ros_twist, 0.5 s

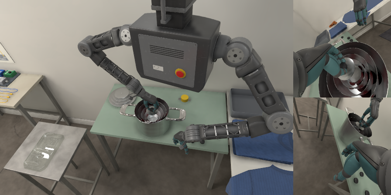R -141 -95 151, -7 -15 -99, 46 87 -17, 79, tips 15 0 124, 21 93 125, 4 94 126, -12 94 122. L 37 190 172, -1 -2 -100, -26 97 -2, 22, tips 14 -28 124, 24 -64 125, 7 -67 125, -11 -44 56. Base. Camera -692 -292 1171, 58 40 -71, 47 -87 -11

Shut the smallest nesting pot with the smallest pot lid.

right_twist: {linear: {x: 0.000, y: 0.000, z: 0.000}, angular: {x: 0.00, y: 0.00, z: 0.00}}
right_gripper: {position: 0.079}
right_thumb: {thumb_x: 0.000, thumb_y: 0.000, thumb_z: 0.000}
right_index: {index_x: 0.000, index_y: 0.000, index_z: 0.000}
right_middle: {middle_x: 0.000, middle_y: 0.000, middle_z: 0.000}
right_ring: {ring_x: 0.000, ring_y: 0.000, ring_z: 0.000}
left_twist: {linear: {x: -0.003, y: -0.005, z: -0.077}, angular: {x: 0.00, y: 0.00, z: 0.00}}
left_gripper: {position: 0.007}
left_thumb: {thumb_x: 0.000, thumb_y: 0.000, thumb_z: 0.000}
left_index: {index_x: 0.000, index_y: 0.000, index_z: 0.000}
left_middle: {middle_x: 0.000, middle_y: 0.000, middle_z: 0.000}
left_ring: {ring_x: 0.000, ring_y: 0.000, ring_z: 0.000}
cmd_vel: {linear: {x: 0.000, y: 0.000}, angular: {z: 0.000}}
